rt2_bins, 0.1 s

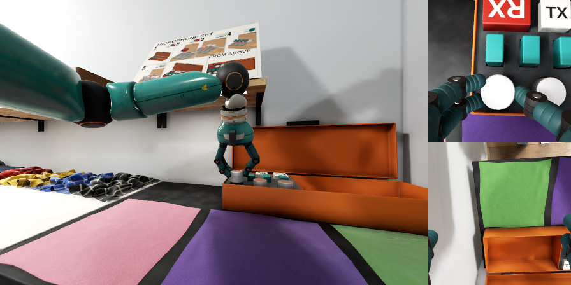R 394 -318 341, 0 0 -100, 0 100 0, 126, tips 0 -75 146, 12 74 147, -12 74 147. L 582 65 102, 43 0 -90, -3 -100 -1, 28, tips 0 23 145, 12 -22 146, -12 -23 146. Base. Head 15 0. Camera 177 23 182, 97 26 0, 26 -97 0

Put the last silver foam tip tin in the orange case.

0 128 128 128 128 128 128 0 128 128 128 128 128 128 128 128 128 128 128 128 129 126 128 228 128 128 128 128 128 128 128 128 128 128 128 128 128 128
